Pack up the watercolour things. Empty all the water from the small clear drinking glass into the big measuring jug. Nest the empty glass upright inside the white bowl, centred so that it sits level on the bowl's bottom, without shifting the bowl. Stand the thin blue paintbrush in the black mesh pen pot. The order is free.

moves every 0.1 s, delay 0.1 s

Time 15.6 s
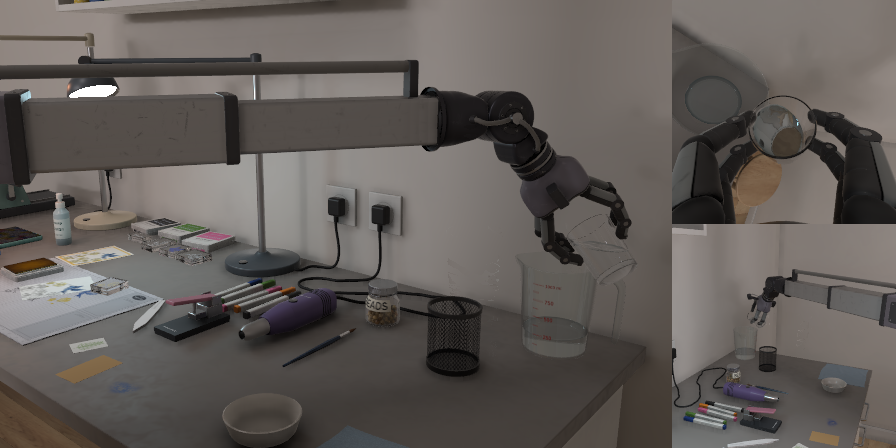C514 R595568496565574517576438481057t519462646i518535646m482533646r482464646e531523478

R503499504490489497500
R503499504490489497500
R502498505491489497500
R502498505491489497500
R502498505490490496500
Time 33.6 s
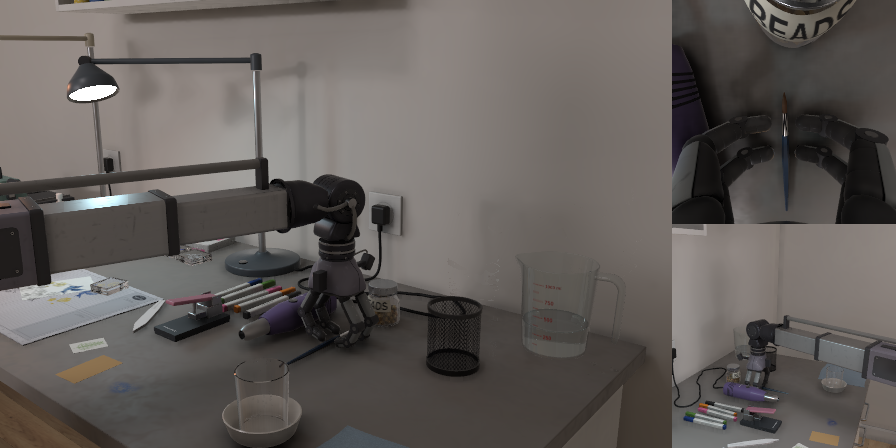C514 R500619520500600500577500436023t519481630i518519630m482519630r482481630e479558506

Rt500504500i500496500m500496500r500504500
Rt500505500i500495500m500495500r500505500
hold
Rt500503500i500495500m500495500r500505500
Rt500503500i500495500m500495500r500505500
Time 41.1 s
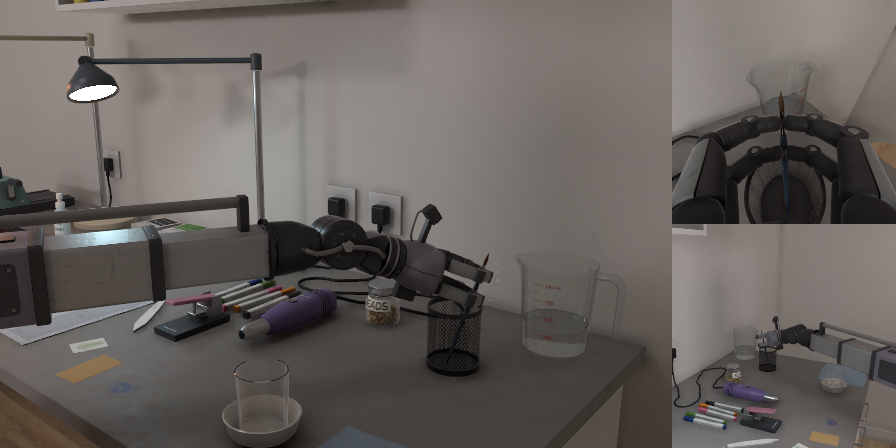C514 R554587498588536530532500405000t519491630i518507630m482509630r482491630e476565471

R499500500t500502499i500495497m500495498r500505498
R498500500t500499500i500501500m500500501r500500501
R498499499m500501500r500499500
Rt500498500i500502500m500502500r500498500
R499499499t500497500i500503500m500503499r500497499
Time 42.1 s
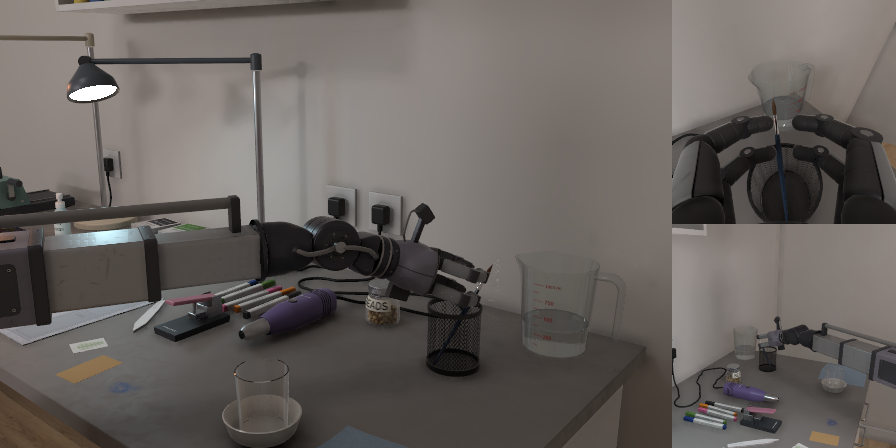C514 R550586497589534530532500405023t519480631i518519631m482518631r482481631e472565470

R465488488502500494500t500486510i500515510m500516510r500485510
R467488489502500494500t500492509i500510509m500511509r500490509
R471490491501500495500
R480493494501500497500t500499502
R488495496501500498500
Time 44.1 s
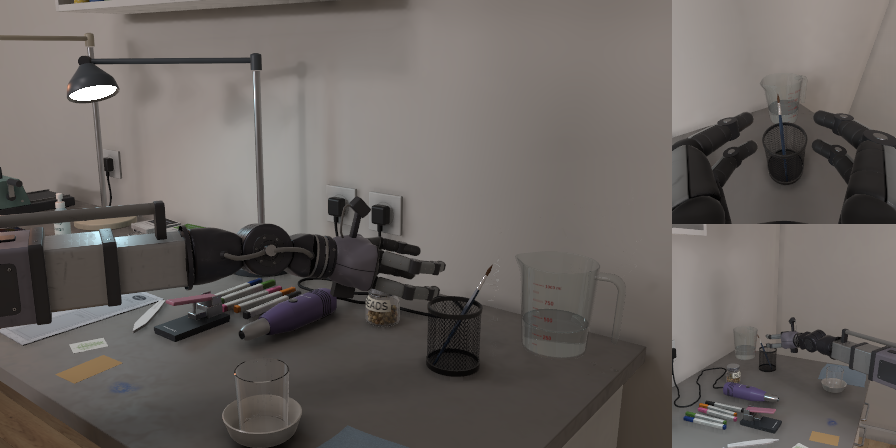C514 R531579491592523531532500405064t519460641i518540641m482540641r482460641e451565462

hold
hold
hold
hold
hold
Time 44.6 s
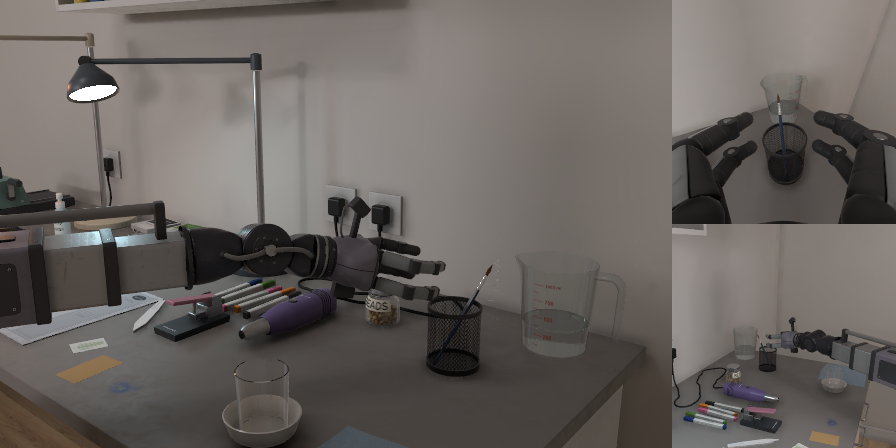C514 R531579491592523531532500405064t519460641i518540641m482540641r482460641e451565462

done
